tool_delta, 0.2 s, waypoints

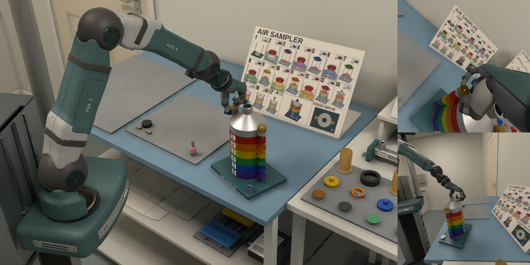R 58 883 1408, 0 100 0, 76 0 65, 5, tips 8 33 107, 25 63 108, 6 44 69. Base. Camera 1085, -3 56 83, 100 6 0

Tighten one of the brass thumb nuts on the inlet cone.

R500501500500500500495t510503497i494495497m500500500 B500500500
